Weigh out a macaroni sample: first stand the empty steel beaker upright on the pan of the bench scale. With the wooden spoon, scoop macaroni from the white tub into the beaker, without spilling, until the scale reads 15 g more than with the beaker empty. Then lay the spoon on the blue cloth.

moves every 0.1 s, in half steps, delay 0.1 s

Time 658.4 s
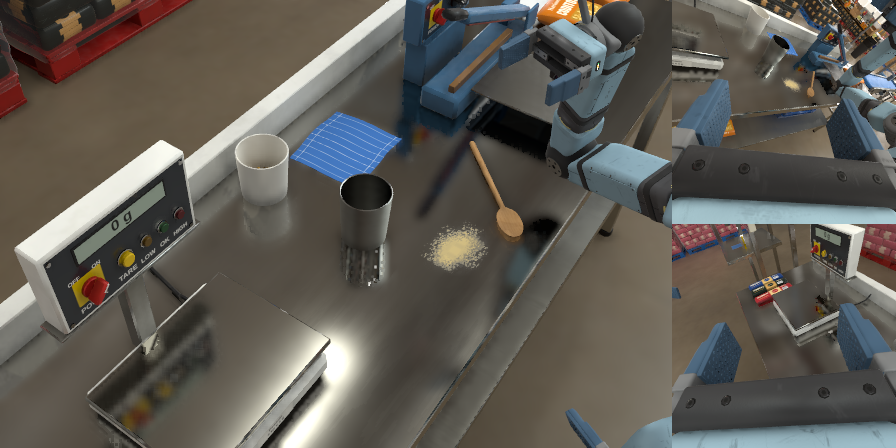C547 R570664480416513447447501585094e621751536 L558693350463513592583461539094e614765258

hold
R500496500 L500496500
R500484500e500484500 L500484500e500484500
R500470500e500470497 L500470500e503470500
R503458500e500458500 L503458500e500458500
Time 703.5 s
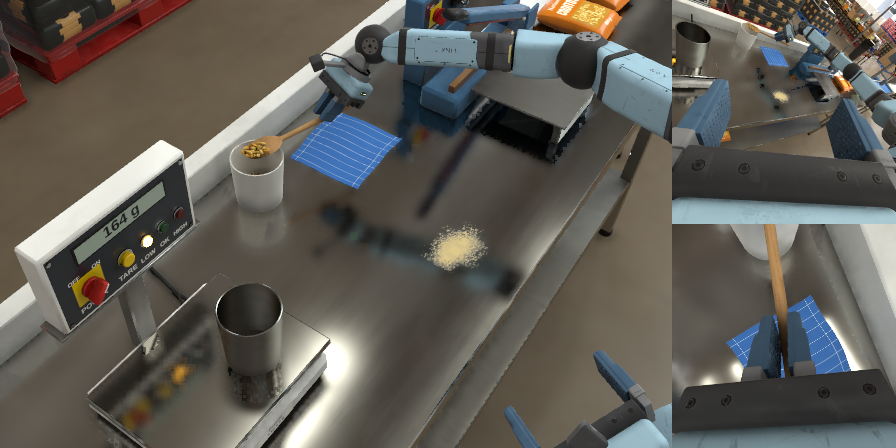C547 R495748559447581476440484578011e615699542 L558665350463513592583461539094e614736258

R493474504521494484500
R493478504520496485500
R493480502520496485500
R492482500517496486500
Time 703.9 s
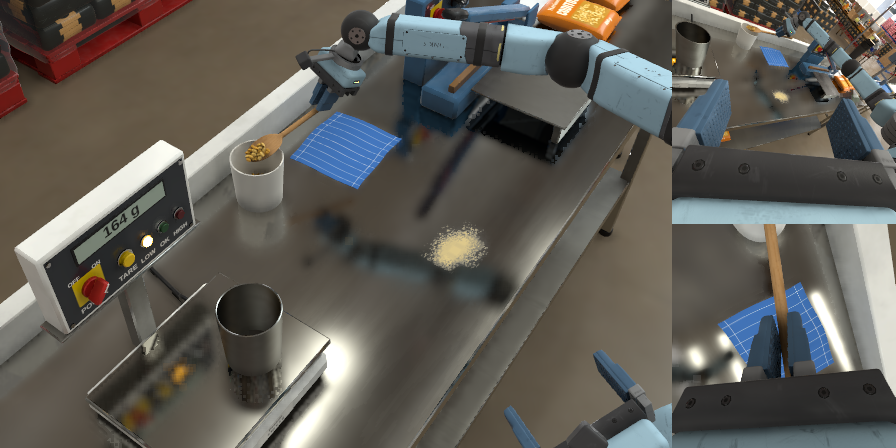C547 R493742560459590487434480573011e609697539 L558665350463513592583461539094e614736258

R493486502514496488500
R496490501511498491500
hold
R500496500
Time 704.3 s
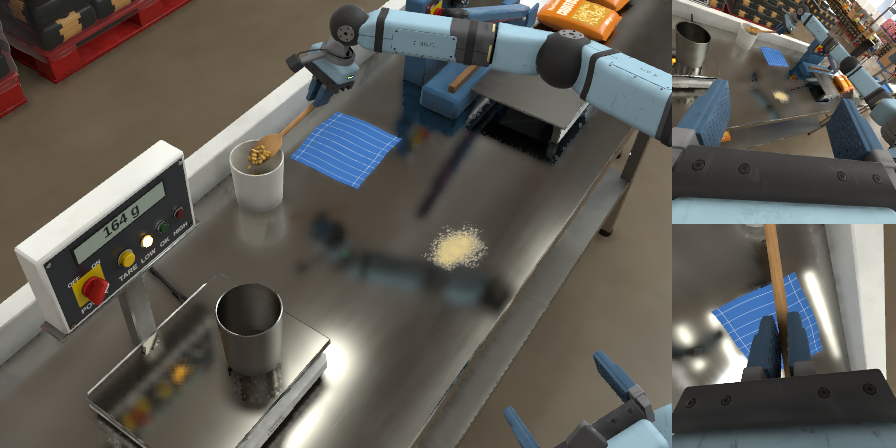C547 R492740560466594495431479569011e604695537 L558665350463513592583461539094e614736258

hold
hold
hold
hold
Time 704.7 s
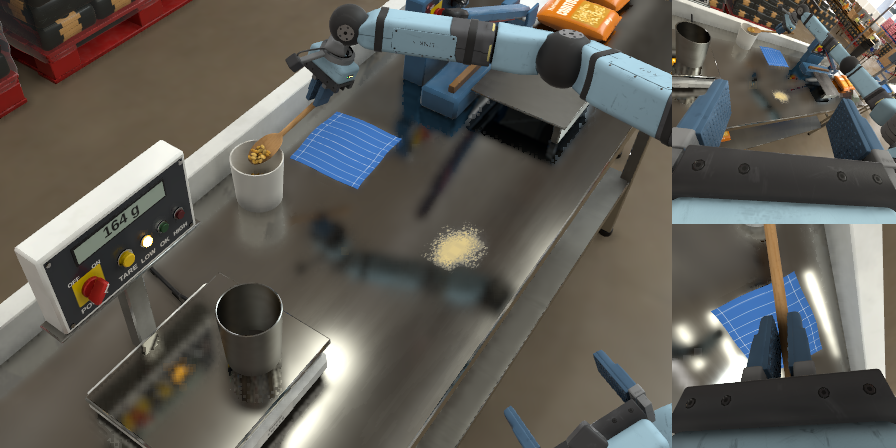C547 R492739560466594495431479569011e604695537 L558665350463513592583461539094e614736258

R501500501
R501502501
hold
hold
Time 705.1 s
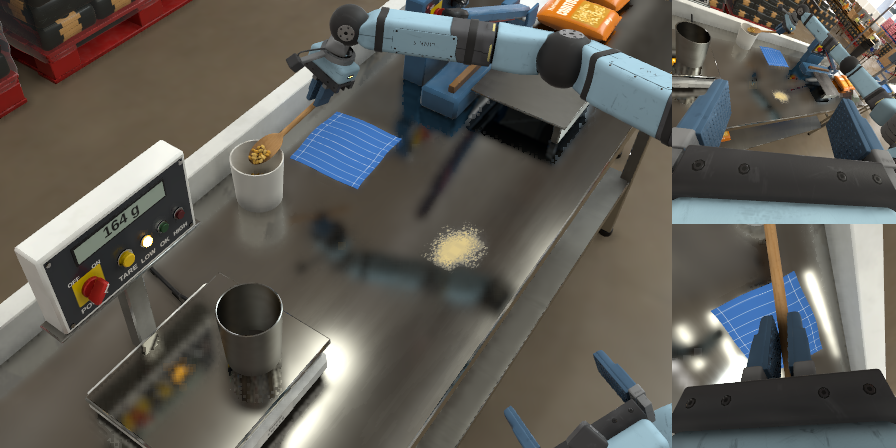C547 R492739560466594495431479569011e604695537 L558665350463513592583461539094e614736258

hold
R504502499494502503500
R507506498486504506500
R508508500476506510500
R511512500471508513500
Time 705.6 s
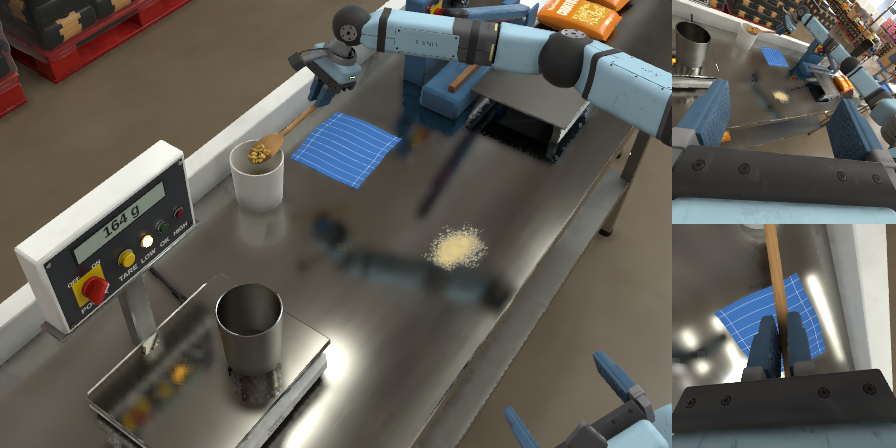C547 R493740560464593491433481572011e606695538 L558665350463513592583461539094e614736258

R514512500469510515500
R514508494469510512500
R511496469473508510500
R510482443479506510500
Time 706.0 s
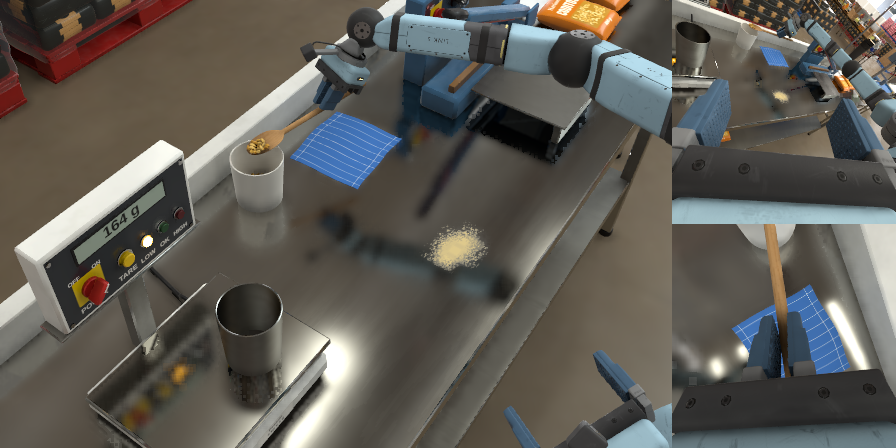C547 R495743560454585474439492579011e612697540 L558665350463513592583461539094e614736258

R508474425485504507500
R508468419487504504500
R508468416490504504500
R508470416490502504500
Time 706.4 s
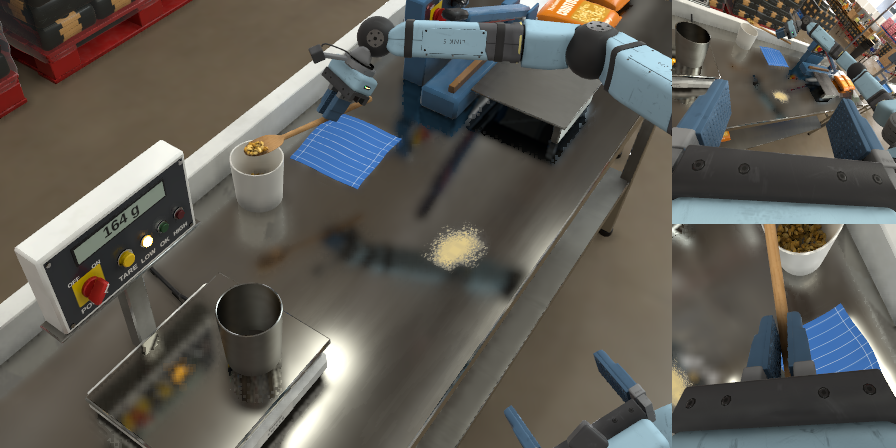C547 R497737545448578466443499582011e620695545 L558665350463513592583461539094e614736258

R507470415492502503500
R507470415492504503500
R507476415492504503500
R508480414493502502500
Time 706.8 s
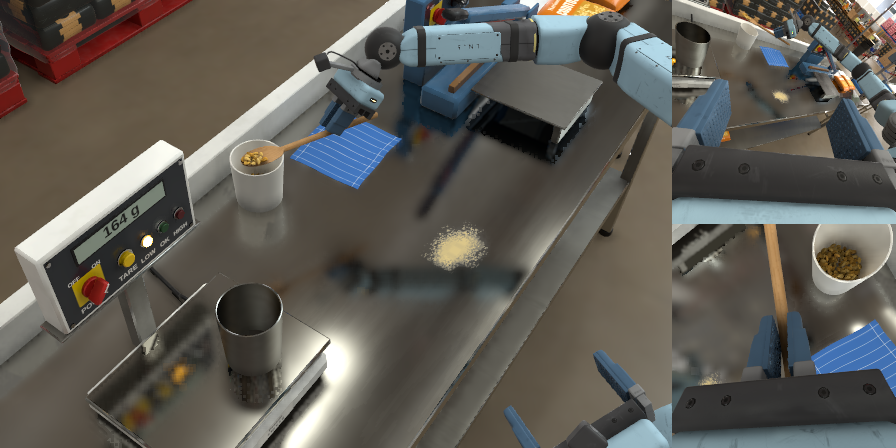C547 R499731526445574462446502584011e624691547 L558665350463513592583461539094e614736258

R510486412496504501500
R511490411497504500500e497492500
R511494408499504499500
R511496408499504499500
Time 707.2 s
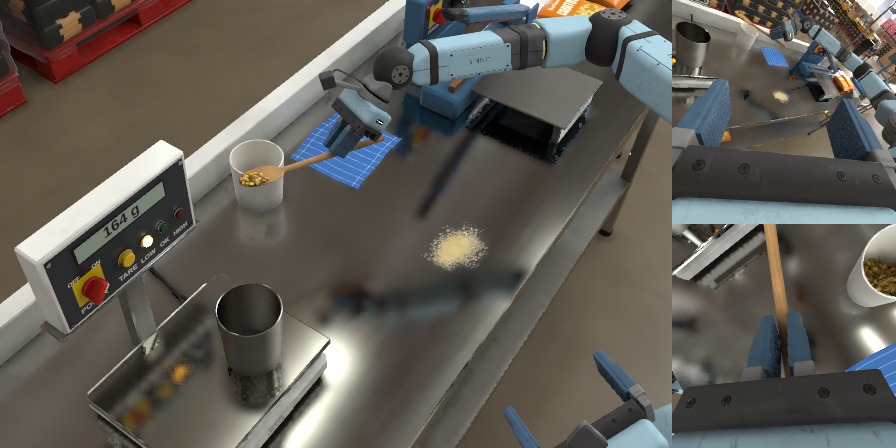C547 R501728506443573462449505586011e625690547 L558665350463513592583461539094e614736258

R512500406500504500500
R512500406501504499500
R512500406500504497500
R511498408
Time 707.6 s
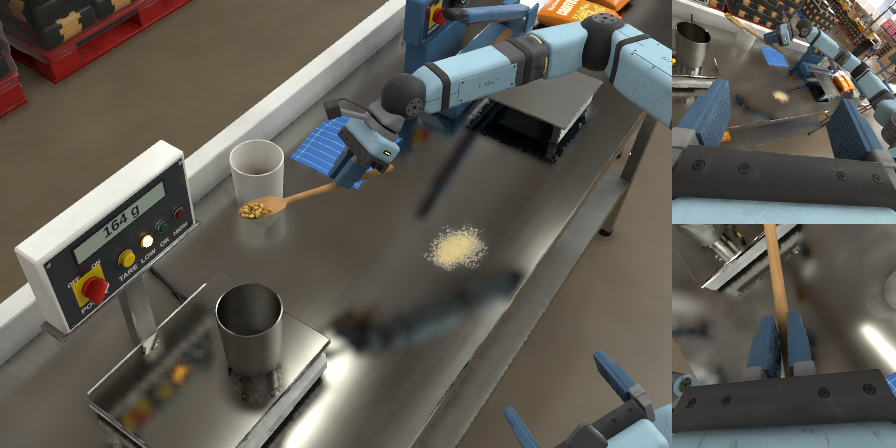C547 R504727486443574464452505587011e621692546 L558665350463513592583461539094e614736258

R511498408500504500500
R511500405501504499500
R512500406501504499500
R511498408501504499500
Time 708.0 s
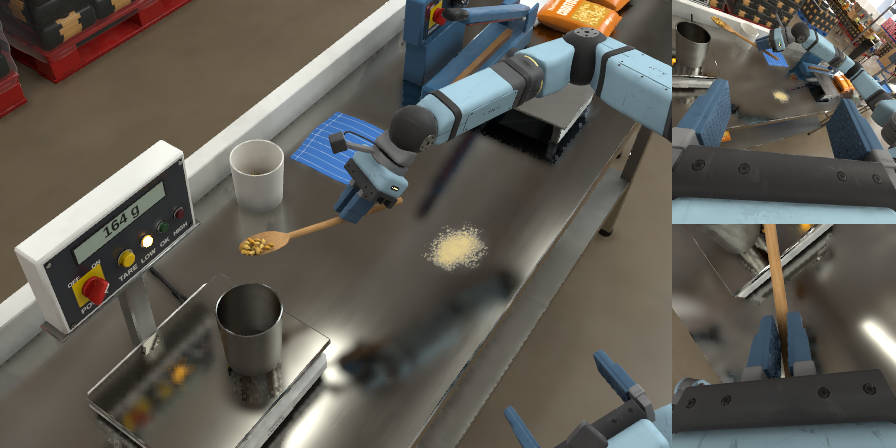C547 R506727465442574466455505589011e613698541 L558665350463513592583461539094e614736258

R510494412503504494500e447518463
R508488419505504489500
R505480446508502480500
R500474475511500474500
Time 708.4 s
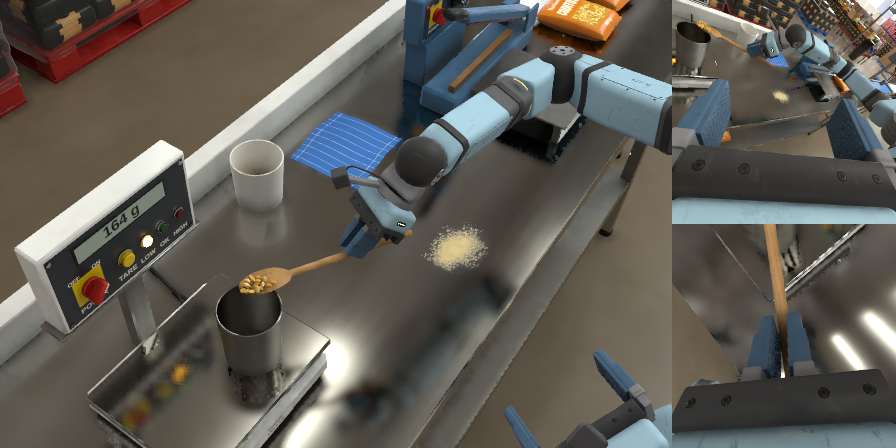C547 R508726448444577469458505590011e601702533 L558665350463513592583461539094e614736258

R498476490510500479500
R500484494507500484500
R500492497
R500496500
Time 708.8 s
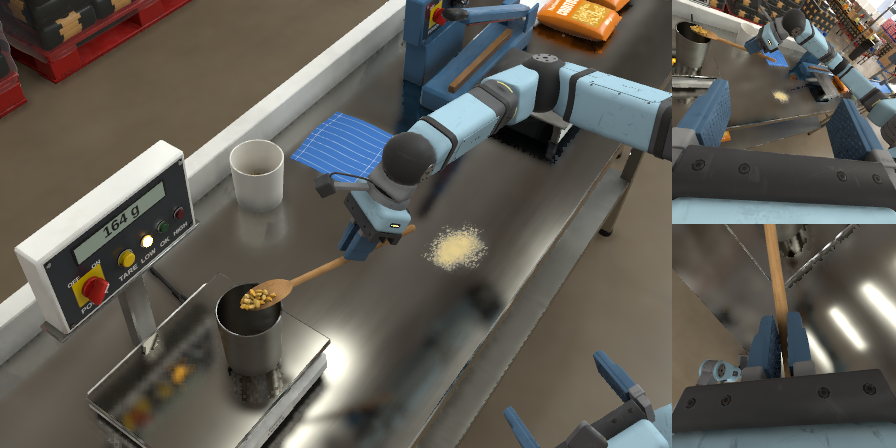C547 R508721442459588476459506591011e593701526 L558665350463513592583461539094e614736258

hold
hold
hold
R497496497498502493500
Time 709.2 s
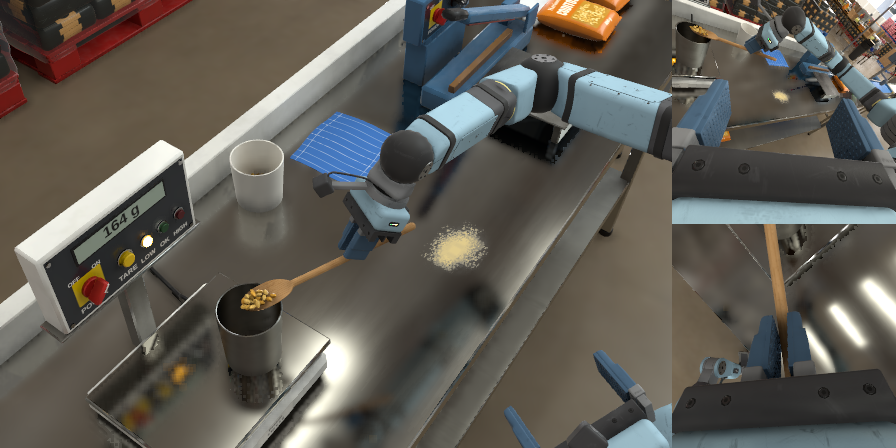C547 R508721442459588476459506591011e592701526 L558665350463513592583461539094e614736258

R494490494496504487500
R490486490493506479500
R487482488490506473500
R487480488490508470500
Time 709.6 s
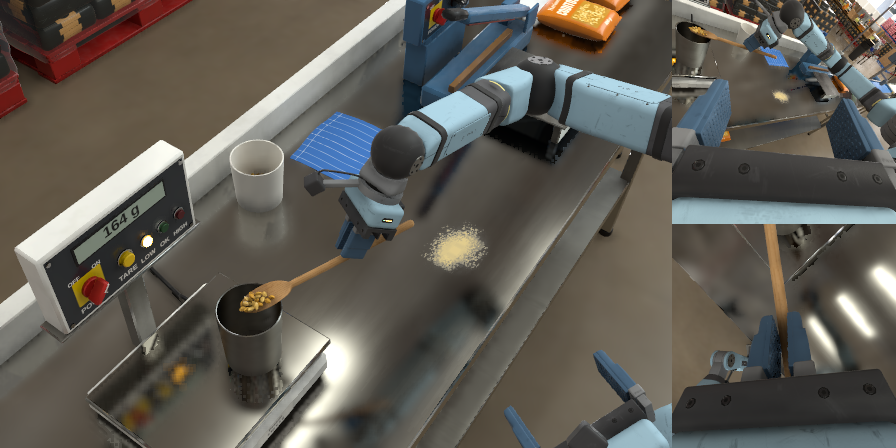C547 R507719441467591474463513592011e589701523 L558665350463513592583461539094e614736258

R488478486490508470500
R486476486487510471500
R484478488487512471500
R484480490487514473500
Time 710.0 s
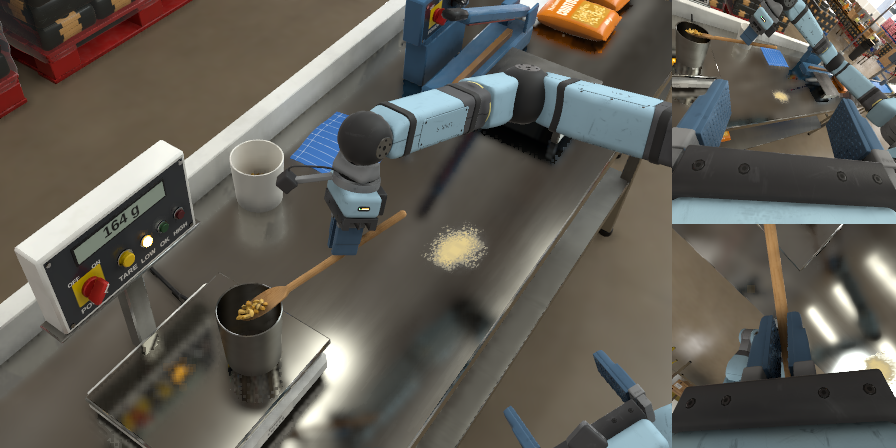C547 R504714438487594467473528592011e582700516 L558665350463513592583461539094e614736258

R484482490488516475500
R484482490487516473500
R484480488485516475500
R484480490487516476500
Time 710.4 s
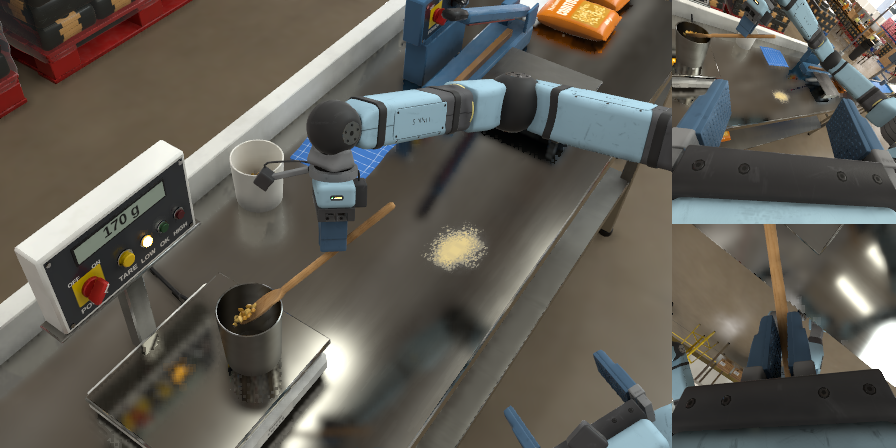C547 R501710436502591459491541591011e577699510 L558665350463513592583461539094e614736258

R486484492490514476500
R489488492491512483500
R493490493494508489500
hold
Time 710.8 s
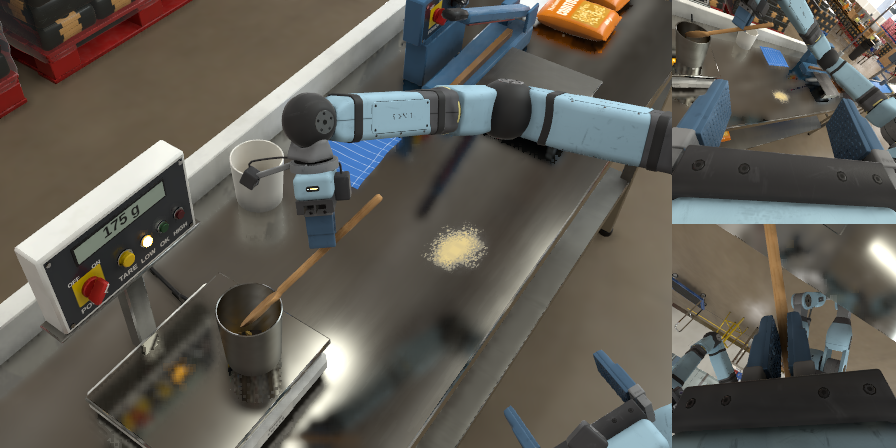C547 R498707434512586450509549587011e574699505 L558665350463513592583461539094e614736258

R500498500499500499500
hold
hold
R506494506503496506500
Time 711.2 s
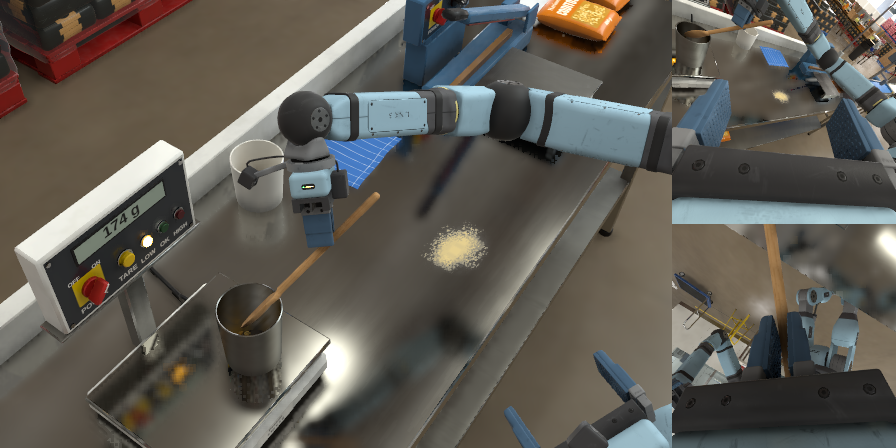C547 R497706433514585449511550586011e573699504 L558665350463513592583461539094e614736258

R513486512506492511500
R520478519509488520500
R523474528510484524500
R515474545513478518500
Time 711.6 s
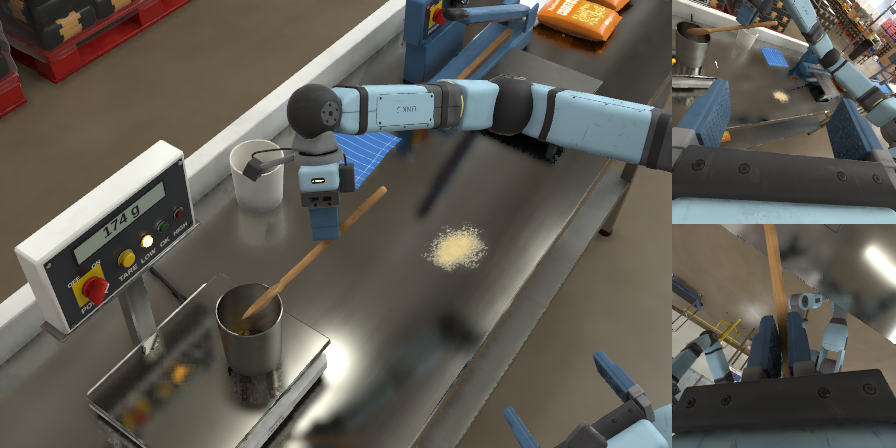C547 R500703436509588453502547588011e575697508 L558665350463513592583461539094e614736258

R503478564516474512500
R490484579519472507500
R482488591520472502500e502456513
R478494598520472502500e507448518
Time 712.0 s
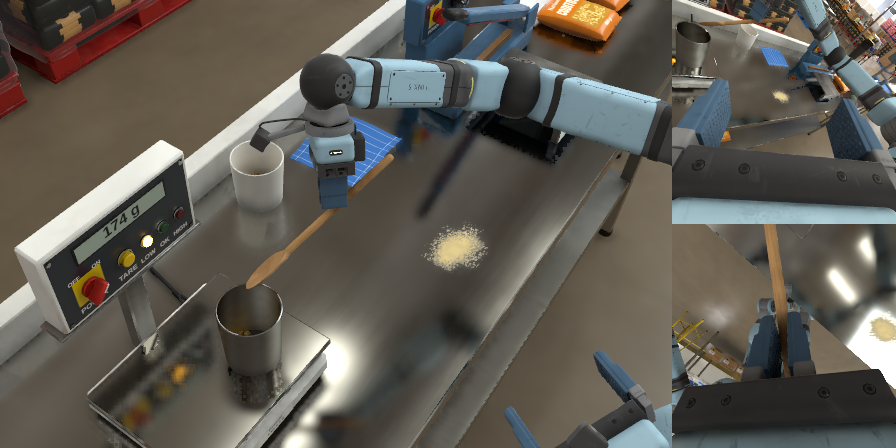C547 R501698449507593465480536591011e578692512 L558665350463513592583461539094e614736258

R478498601518472504500e513448521
R479504602516474504500e515462520
R481510604514476505500
R482516602513478507500
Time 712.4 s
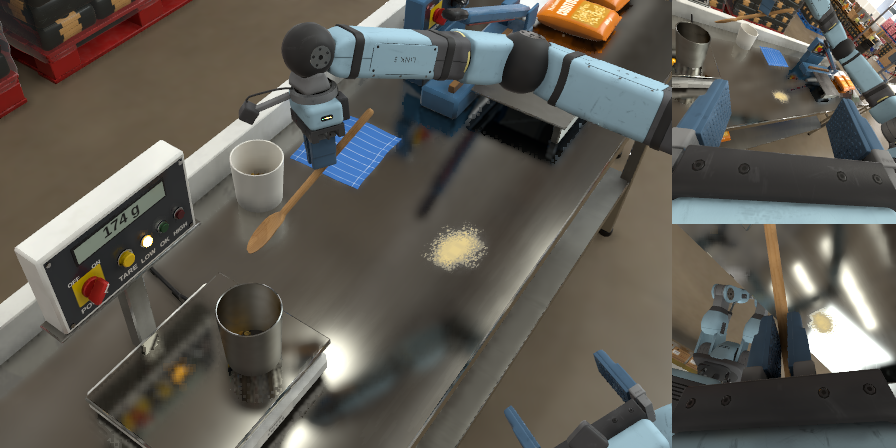C547 R496698471511597480461523589011e580682516 L558665350463513592583461539094e614736258

R482516602513478507500
R482516602513478507500
R483516601513478507500
R481518601511478508500
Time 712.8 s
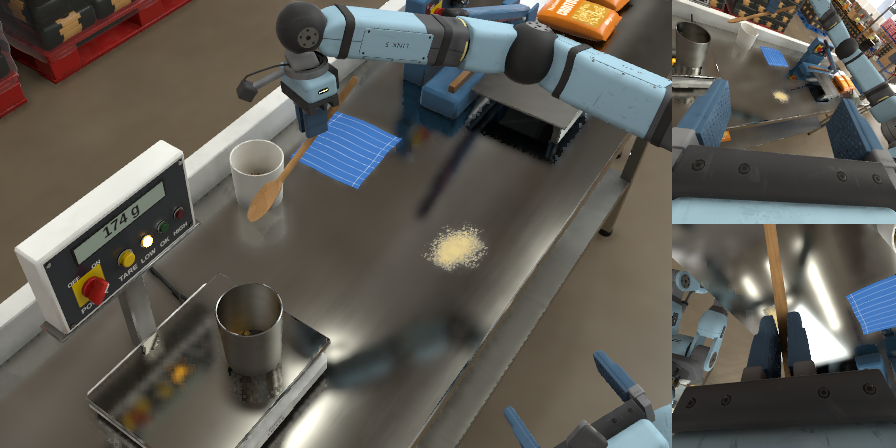C547 R492702494509599491445513582011e583680520 L558665350463513592583461539094e613736258

R481518601511478508500
R481518601511478508500
R481516601513478507500
R481516601513478507500
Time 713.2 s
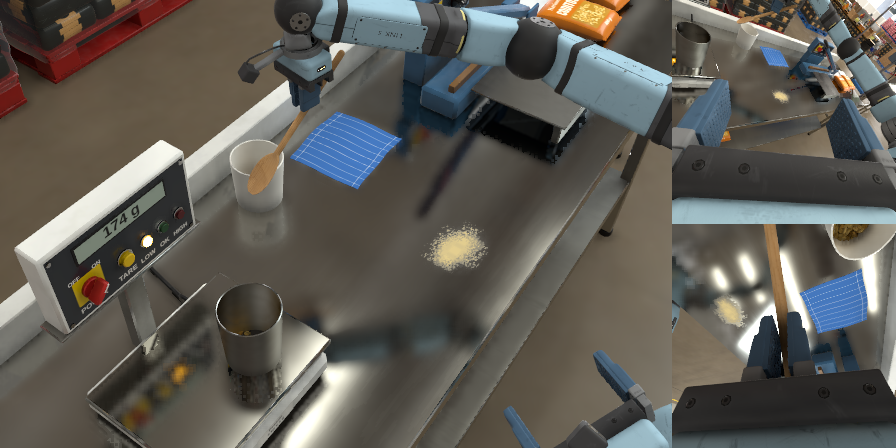C547 R488706517505600500431503572011e584679521 L558665350463513592583461539094e614736258

R482516599511478508500
R481518601511478508500
R481518601513480507500
R481516595511480508500
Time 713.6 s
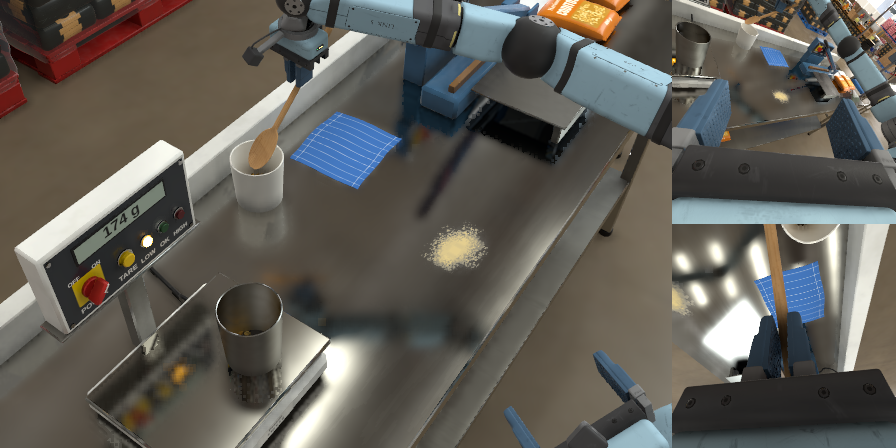C547 R484709539499600509420494560011e583678520 L558665350463513592583461539094e614736258

R479514585511480508500
R484510565510486507500
R489506543507490504500
R493502521
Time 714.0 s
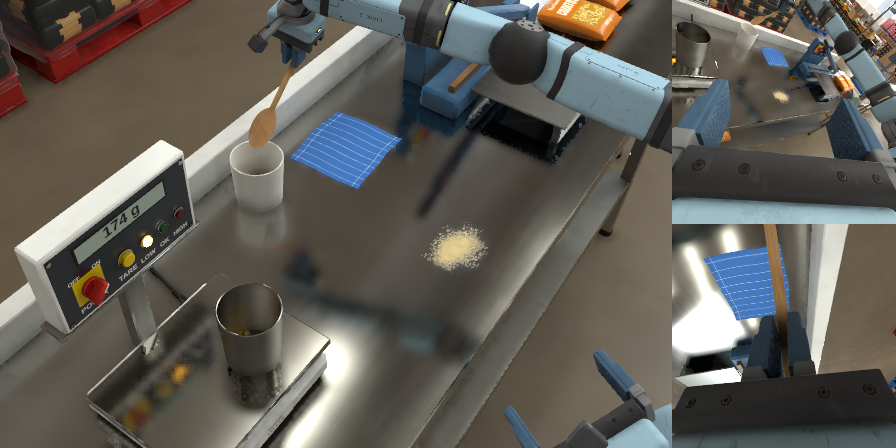C547 R481712558493598516413486548011e576676512 L558665350463513592583461539094e613736258

hold
hold
hold
R500500500
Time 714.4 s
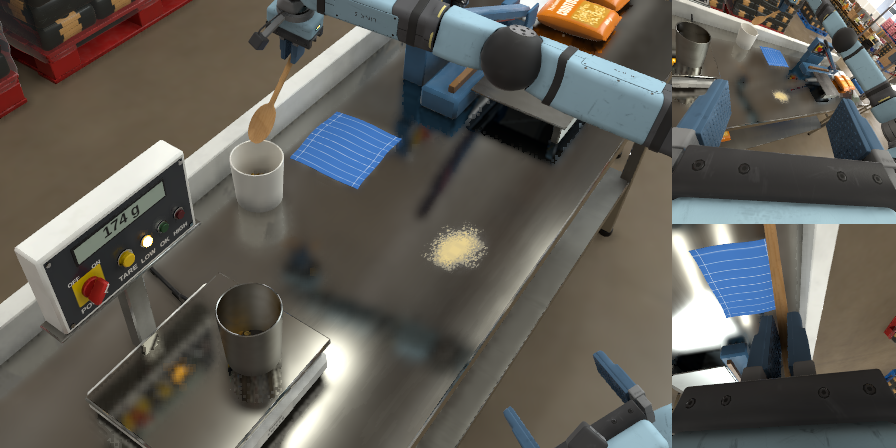C547 R480713561492598517412485545011e572674506 L558665350463513592583461539094e614736258

R499500499
R498506493504500501500
R501516484511502503500
R510532479517506503500
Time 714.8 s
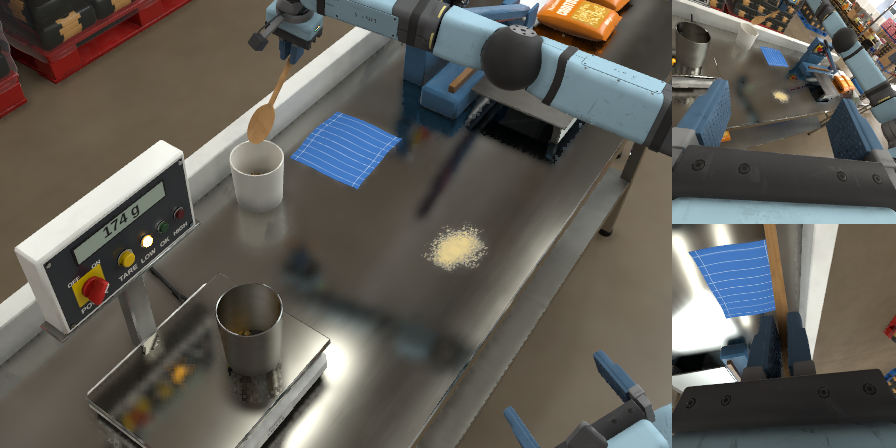C547 R480713560491598519412484545011e574675509 L557665350463513592583461539094e613736258

R511546463524508504500
R510554452530508504500
R506554450530506504500
R502552458528506502500
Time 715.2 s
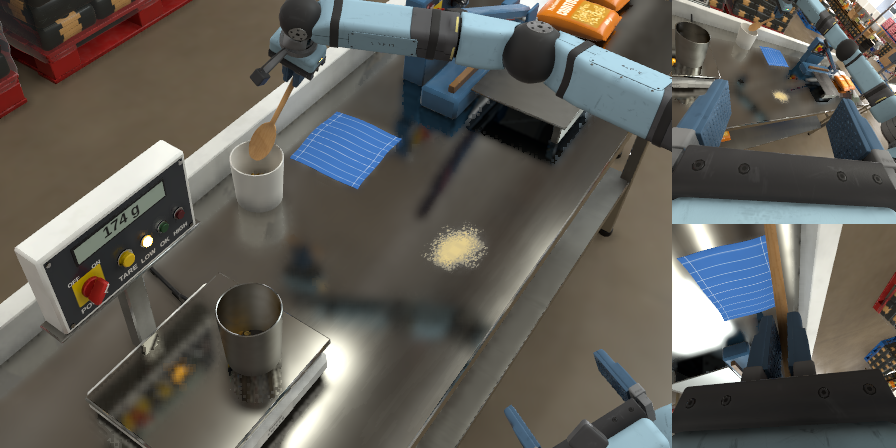C547 R482722553491592537415473545011e585682523 L558665350463513592583461539094e614736258

R498550462527504498500
R492544465523500494500
R492536470517500494500
R494528475513500496500
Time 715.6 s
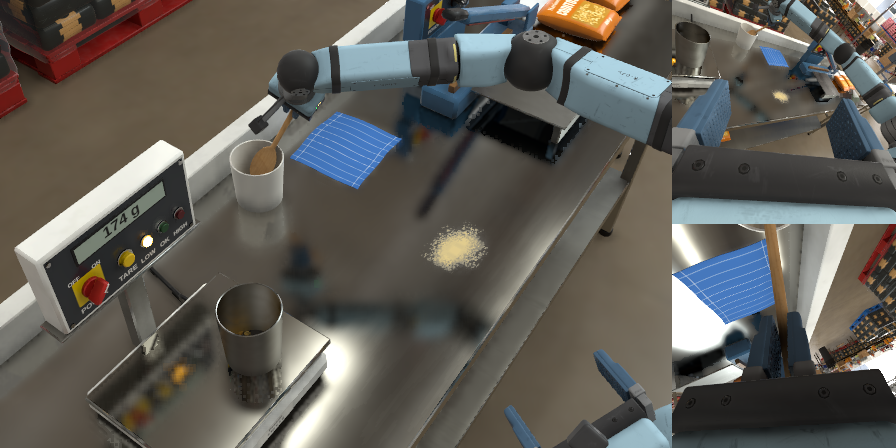C547 R481733544492583555416465541011e585687522 L558665350463513592583461539094e613736258

R495524476510500498500
R494522480503500500500
R496516487493500502500
R500512497485500505500
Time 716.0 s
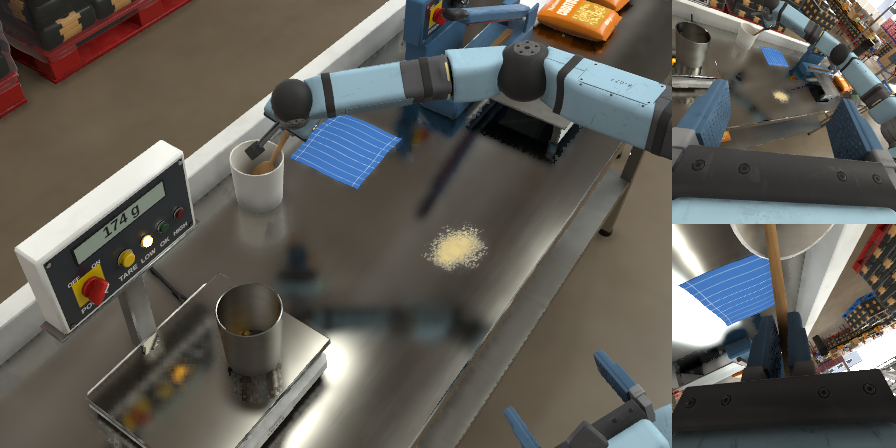C547 R480739539494579561415464539011e582689518 L558665350463513592583461539094e614736258

R503508508477500506500
R505504515475498506500
R503498520475498506500
R506494525477500506500
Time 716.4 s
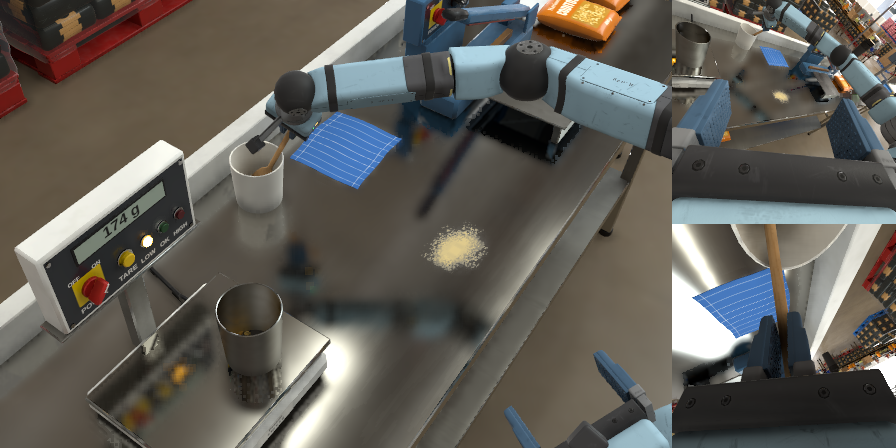C547 R480741540491587548417467544011e584690521 L558665350463513592583461539094e614736258

R509492531473500508500
R511494535469500509500
R511496538466500509500
R511498535466500509500
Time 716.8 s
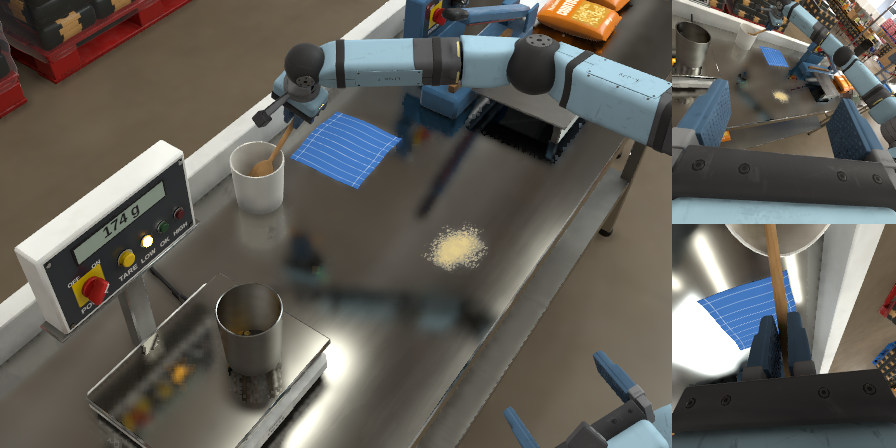C547 R482739547485594530418472550011e588690525 L558665350463513592583461539094e614736258

R513502532466502509500
R513508527466504512500
R512512525468506513500
R513516524466504512500
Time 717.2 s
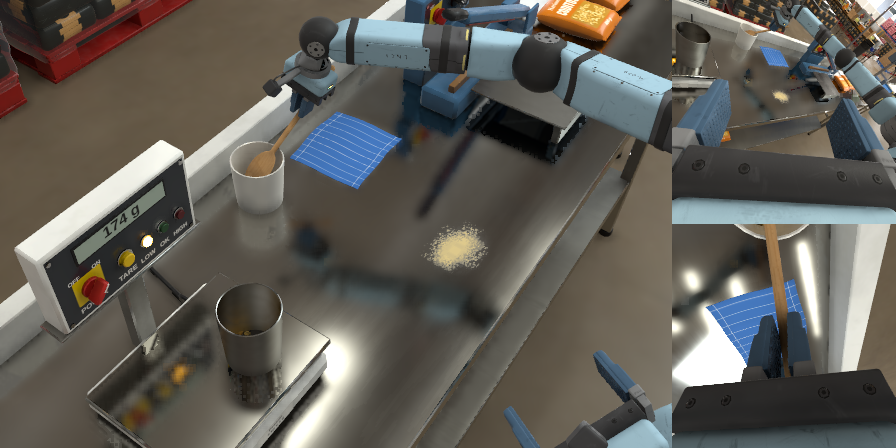C547 R485740553478597504421480558011e592691528 L558665350463513592583461539094e614736258

R512518520466504512500
R512520517466504512500
R512520517466504512500
R512522517468504516500
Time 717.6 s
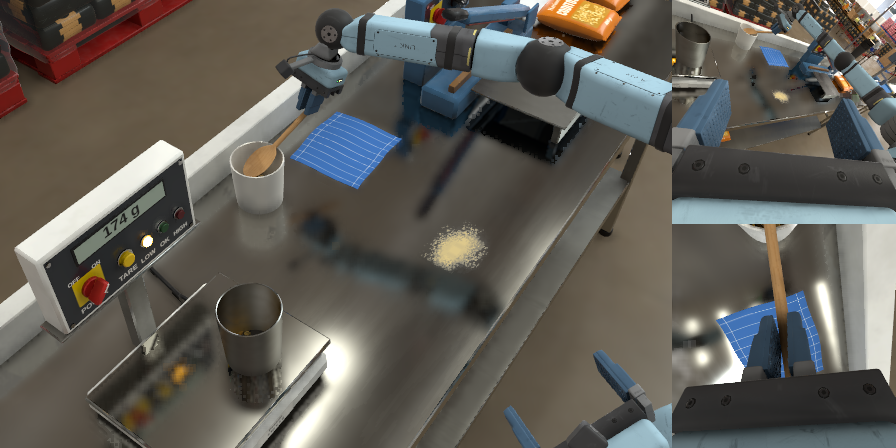C547 R487744558469593480424488564011e594695529 L558665350463513592583461539094e614736258

R509524517471502519500
R509522517474502522500
R506522511476502524500
R506518508481502523500
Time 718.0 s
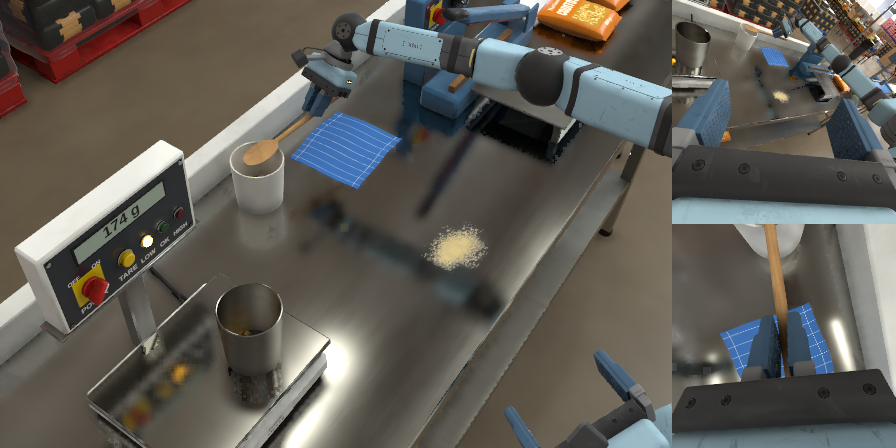C547 R489749562456581461427493568011e595700529 L558665350463513592583461539094e613736258

R504512504486502517500
R503506503492502509500
R500504500497500503500
hold
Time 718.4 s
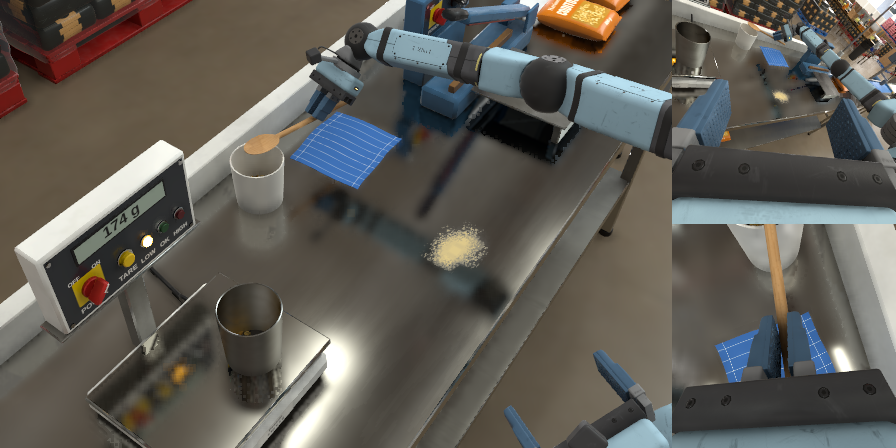C547 R490752563446570453429492570011e598704530 L558665350463513592583461539094e614736258

hold
R501498501
R500494500501500499500
R497488497508500494500
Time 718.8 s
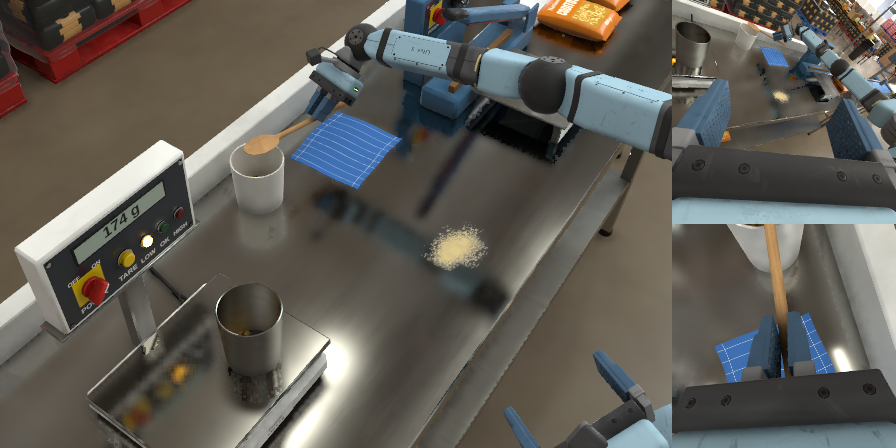C547 R490752563446569453429491570011e597704529 L558665350463513592583461539094e613736258

R496480493517500488500
R496470493522502483500
R496464493526502478500
R494462492528500477500
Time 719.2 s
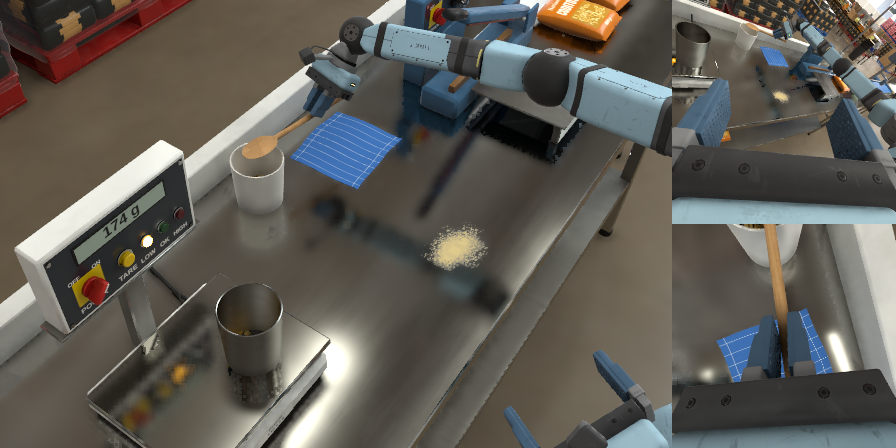C547 R489748562452579462428490569011e599700532 L558665350463513592583461539094e614736258

R494460492529500478500
R494460492529502478500
R494460492528502477500
R494460492528500477500
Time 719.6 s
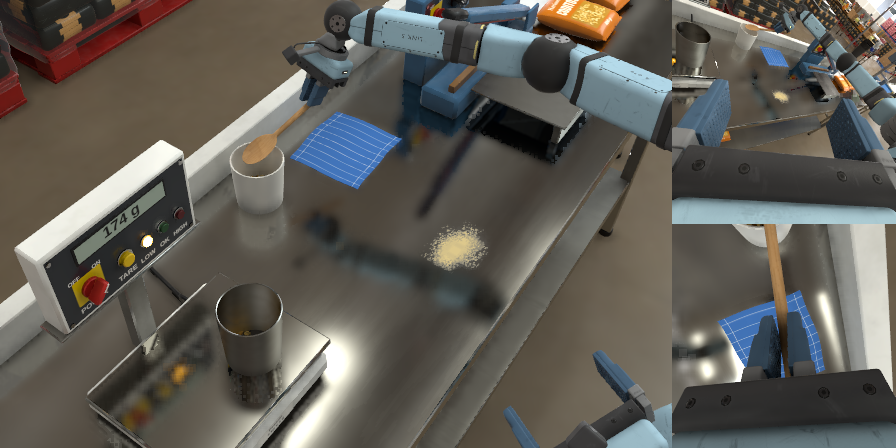C547 R488739560466592481427487567011e597693531 L558665350463513592583461539094e614736258

R491460489531500477500
R488464486531502477500
R484472479531500480500
R480480469532498481500
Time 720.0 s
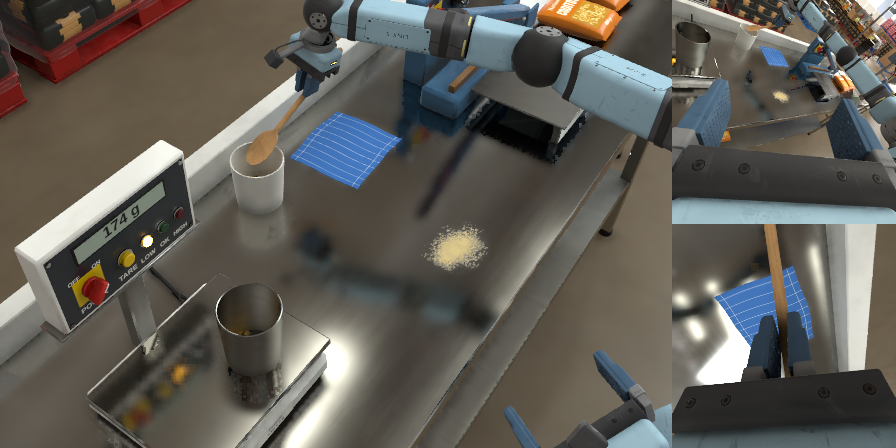C547 R486731558484599503425485565011e590687526 L558665350463513592583461539094e613736258

R475486462532498481500
R472488459531498482500
R475500465528498485500
R483524472522498488500
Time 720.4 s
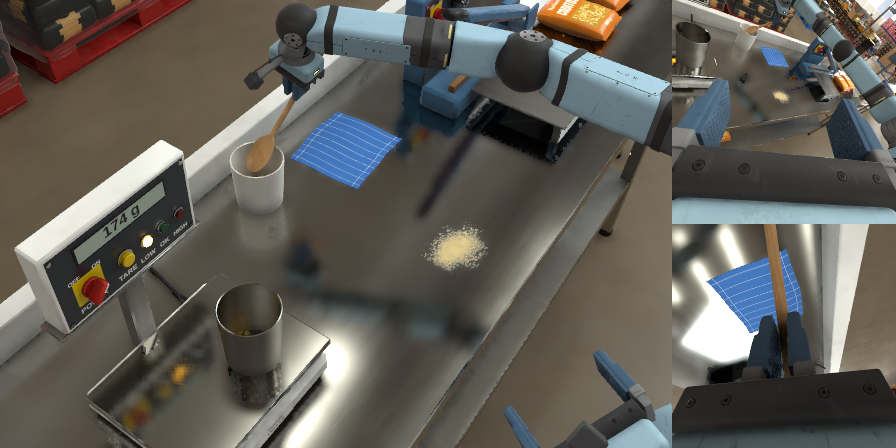C547 R481727551497596527422481560011e581684517 L558665350463513592583461539094e613736258

R491544483514498491500
R494554492
R496550493503500500500
R493538487
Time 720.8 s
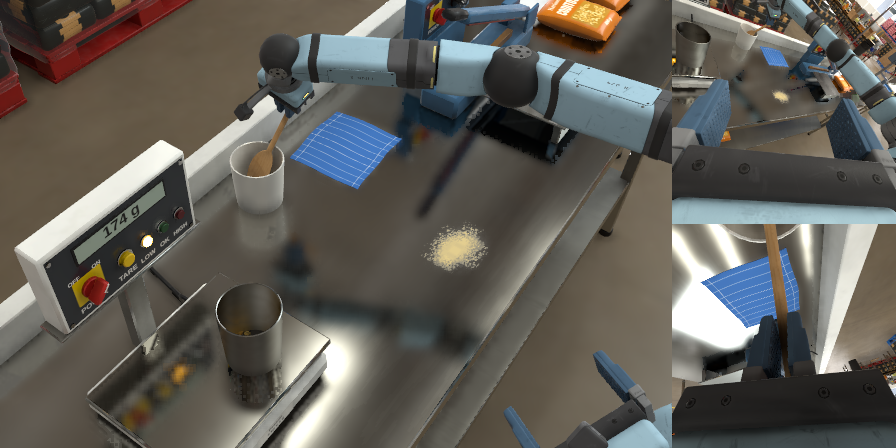C547 R479735546503592538420480556011e575687510 L558665350463513592583461539094e613736258

R491528486499500501500
R493522490492500503500
R499518499486500506500
R503510508480500509500
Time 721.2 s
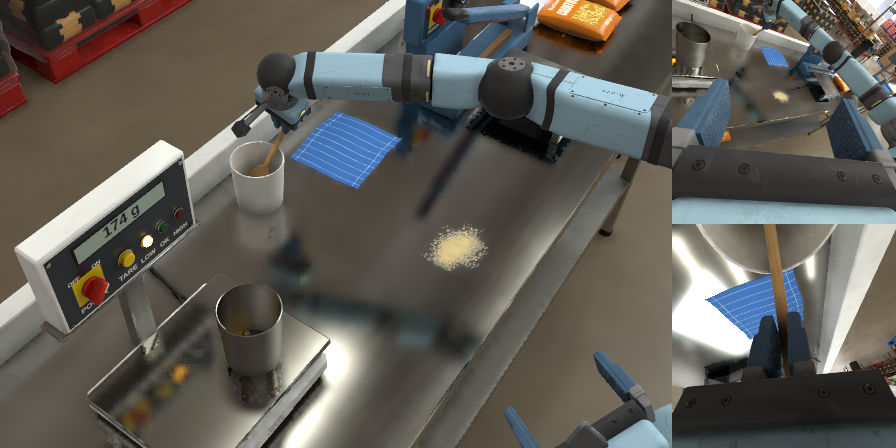C547 R477742544502593537420480557011e574690507 L558665350463513592583461539094e613736258

R507500515478500512500
R512494522475500512500
R516494527472500515500
R520496525472504517500
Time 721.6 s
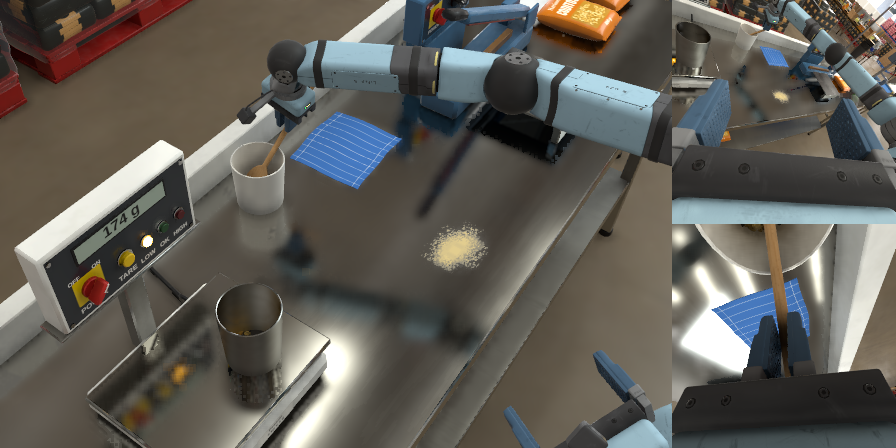C547 R478743547495598521422483560011e578691513 L558665350463513592583461539094e614736258

R523500522471508519500
R523506519469508520500
R524510515469508520500
R524512512469510520500
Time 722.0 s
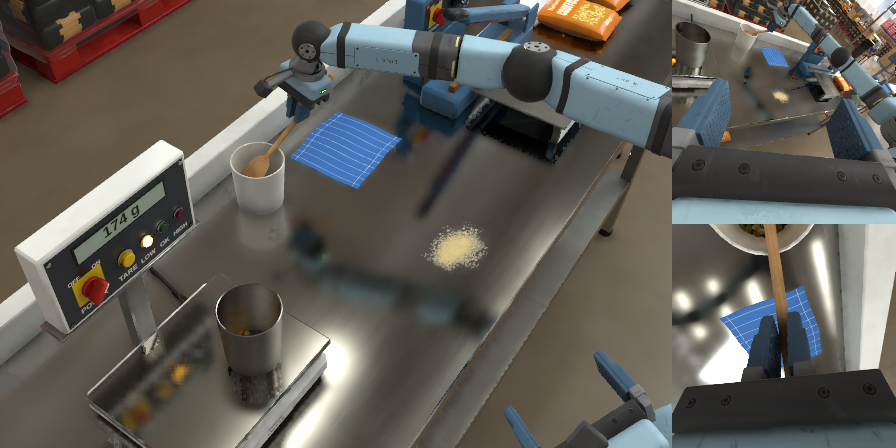C547 R483743552481598499427486567011e588693524 L558665350463513592583461539094e614736258

R524514512469510520500
R527514512469510520500
R529516514471508522500
R527520515474506525500
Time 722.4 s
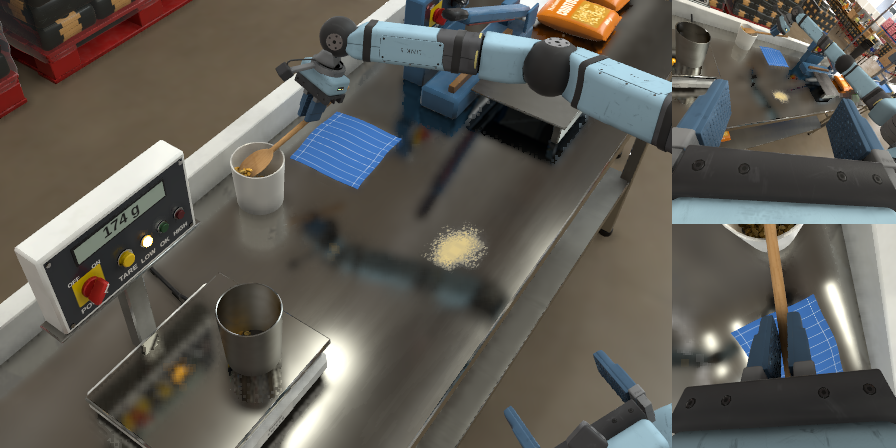C547 R489746554465592479434492574011e600697533 L558665350463513592583461539094e614736258

R523522511478506529500
R517522503481506529500
R513518498484506526500
R510514498488504519500
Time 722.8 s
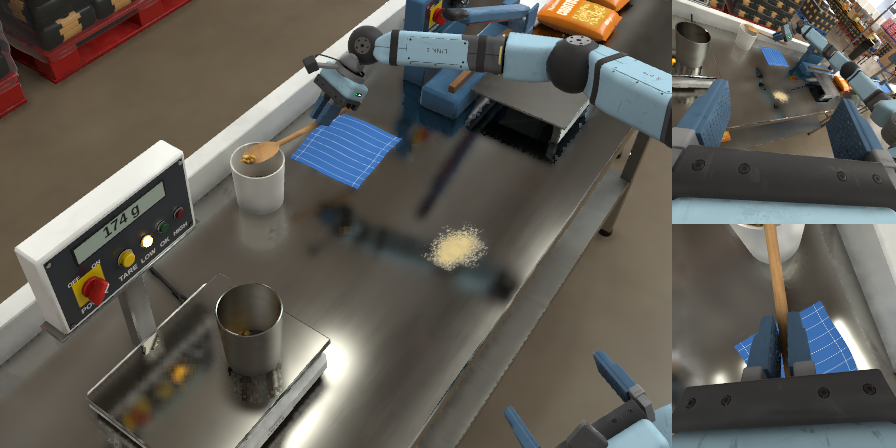C547 R493750557447578466439492579011e612700540 L558665350463513592583461539094e614736258

R506508500492502511500
hold
hold
hold
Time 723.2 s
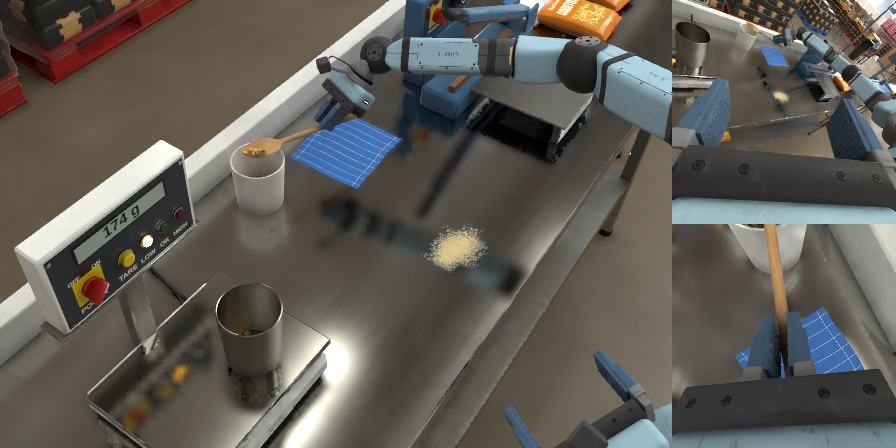C547 R495752556439570463442492581011e616702542 L558665350463513592583461539094e613736258

hold
R500500500501500501500
hold
hold
